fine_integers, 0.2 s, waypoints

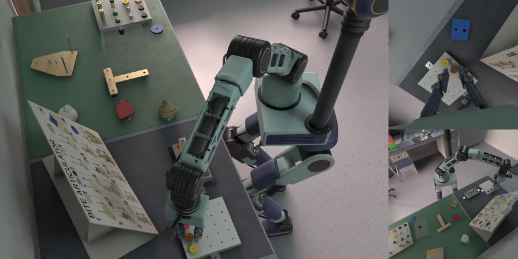R 347 523 62, -1 1 -100, 97 -26 -1, 29. Base. Camera 325 976 1138, 0 -60 -80, -100 1 -1
34656,52340,6155,-24854,-19049,0,2901,0,0,0

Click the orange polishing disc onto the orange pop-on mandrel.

34655,52290,5458,-24950,-19126,-23,2900,-9,-12,0
